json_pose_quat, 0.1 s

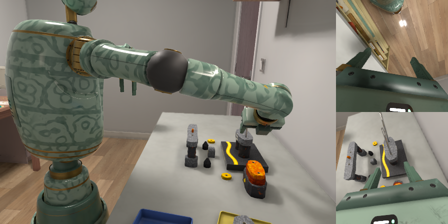R 506 -512 164, 49 59 -64, 77 -64 0, 64. L 382 219 183, 0 0 -100, -15 99 0, 110. Base. Camera -141 -972 422, 53 80 -26, 84 -55 2
{"right": {"position": [0.506, -0.512, 0.164], "rotation": [0.179, -0.821, -0.385, -0.382], "gripper": 0.064}, "left": {"position": [0.382, 0.219, 0.183], "rotation": [0.001, -0.074, 0.997, -0.001], "gripper": 0.110}, "base": [0.000, 0.000, 0.000]}

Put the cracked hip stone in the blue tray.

{"right": {"position": [0.536, -0.475, 0.195], "rotation": [0.181, -0.820, -0.385, -0.383]}, "left": {"position": [0.382, 0.220, 0.183]}}
